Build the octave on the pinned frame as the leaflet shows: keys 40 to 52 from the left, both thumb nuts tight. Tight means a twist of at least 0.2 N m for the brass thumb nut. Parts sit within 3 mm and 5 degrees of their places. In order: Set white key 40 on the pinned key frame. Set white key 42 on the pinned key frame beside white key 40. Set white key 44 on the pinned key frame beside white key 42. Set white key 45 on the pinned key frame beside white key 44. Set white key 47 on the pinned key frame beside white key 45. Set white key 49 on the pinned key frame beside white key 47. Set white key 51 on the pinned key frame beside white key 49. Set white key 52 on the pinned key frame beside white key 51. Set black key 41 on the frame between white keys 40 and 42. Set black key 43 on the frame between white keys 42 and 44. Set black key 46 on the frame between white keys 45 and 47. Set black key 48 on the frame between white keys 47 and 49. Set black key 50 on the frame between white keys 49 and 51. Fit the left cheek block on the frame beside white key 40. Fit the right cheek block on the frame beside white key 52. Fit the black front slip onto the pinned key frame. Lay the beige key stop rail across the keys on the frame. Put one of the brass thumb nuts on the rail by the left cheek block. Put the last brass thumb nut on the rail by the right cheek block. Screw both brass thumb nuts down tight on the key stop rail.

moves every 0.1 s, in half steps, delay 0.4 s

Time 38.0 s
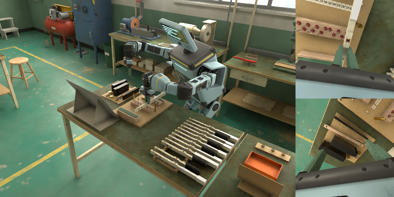C530 R465706713500600500510500400110e489667785 L505731628501600500575500434012e563676578

L500524500
L500526500
L500526500
L500522500
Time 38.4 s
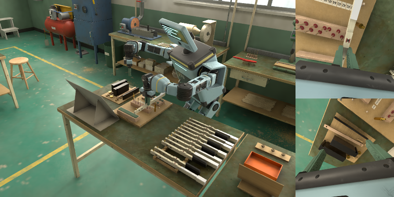C530 R465706713500600500510500400110e489667785 L505734628500600500577500436012e563677578

L500516500
hold
L500502502
hold
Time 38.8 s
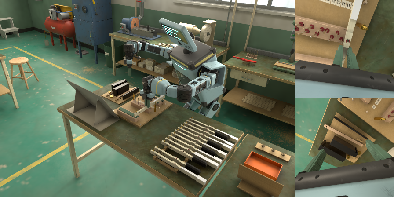C530 R465706713500600500510500400110e489667785 L505740628500600500577500436012e563680578

hold
hold
hold
L500500500500500500510
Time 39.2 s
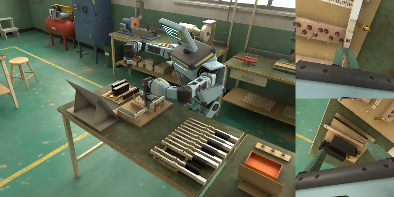C530 R465706713500600500510500400110e489667785 L505742628501600500577499436012e563682578

L500500500500500500504
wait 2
L500488500
L500466500e498476500
L503446496500502500500e503466494
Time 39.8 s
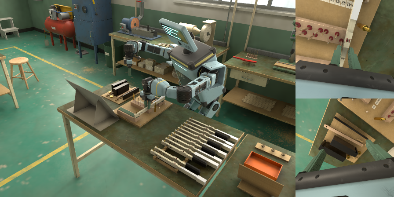C530 R465706713500600500510500400110e489667785 L505742628501600500577499436019e563682578

L509438491500504500500e510466489
L526448474500514500500
L551472445500528500500
L573496420500540500500
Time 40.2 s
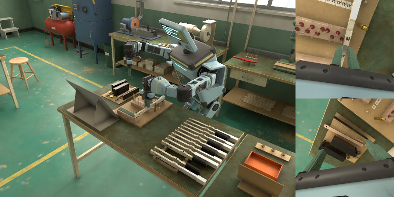C530 R465706713500600500510500400110e489667785 L505737628500600500577499436016e562679578

L588502406500548500500e606500434
L594500401498554500510e619498438
L597500400498554500500e625502449
L597502398500554498500e634504458
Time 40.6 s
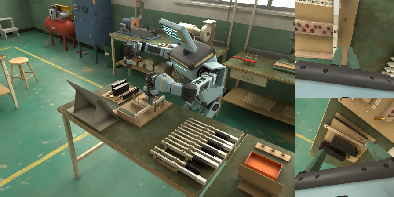C530 R465706713500600500510500400110e489667785 L513729620500600500566500425016e569674572

L597500398500554498500e636504471
L597500400498554498500e632502484
L597500400498554498500
L597500400498554500500
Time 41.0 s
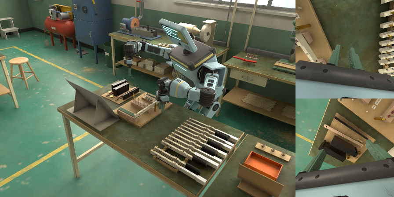C530 R465706713500600500510500400110e489667785 L533729599500600500533500406026e594675559

L597502398500554500500
L597506398500554498500
L597518400498554498500
L592534405498554500500
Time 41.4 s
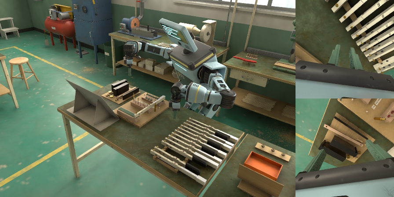C530 R465706713500600500510500400110e489667785 L554729577500600500493500400026e624676555

L585550410500550500500
L568550430500538498500e546504519
R498500500 L541538458498524498500e525506510
L517522480498512500500
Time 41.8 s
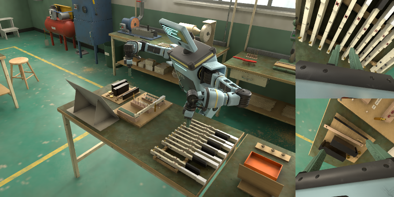C530 R465706713500600500510500400110e489667785 L575731556500600500455500410026e649677560

L505508493
hold
hold
B498498500
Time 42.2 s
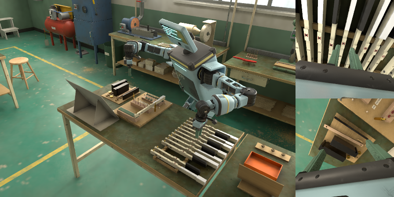C530 R465706713500600500510500400110e489668785 L587741544500600501435501424026e660677565

B493491501
B487483502
B481476502
B478472502
B478472502
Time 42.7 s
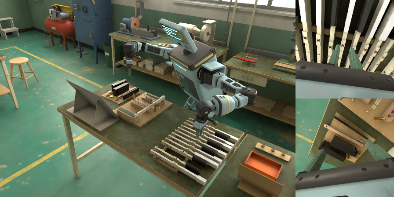C530 R465706713500600500510500400110e489667785 L588741543500600501435501424026e660677566

B481476503
B486483502
B494492501
hold
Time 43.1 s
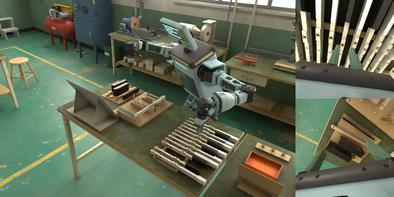C530 R467706722500600500510500401110e491668796 L590741553500600501435501424026e663677577

hold
hold
hold
hold
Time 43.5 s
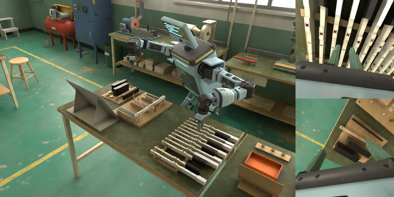C530 R469706734500600500511499401110e492668805 L594741565500600500436500424026e666677588

hold
hold
L500514500
L502524500
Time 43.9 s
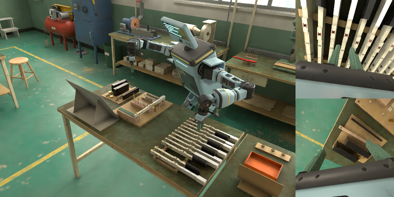C530 R469706732500600500511500401110e492668805 L594741564500600500436501424026e666677587

L502530500
L500528500
L498530500
L498532500
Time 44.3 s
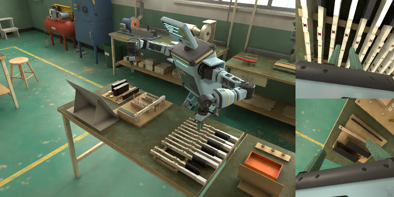C530 R469706733500600500511500401110e492668805 L594742564500600500436501424026e666677587

L500526500
L502516500
L500508498
L500502500500500500474
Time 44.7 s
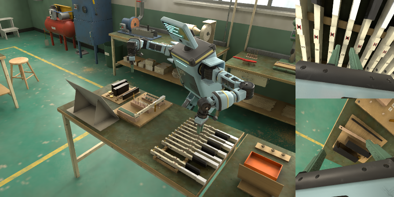C530 R469706733500600500511500401110e492668805 L594749564501600501436501423026e665678587

L500500500
hold
hold
L500498500
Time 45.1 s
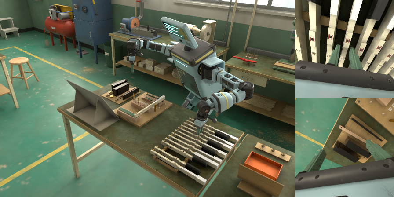C530 R469706733500600500511500401110e492668805 L594752564500600501436501423026e664678586

L500484500
L500462500
L498430502
L491404507500496500500
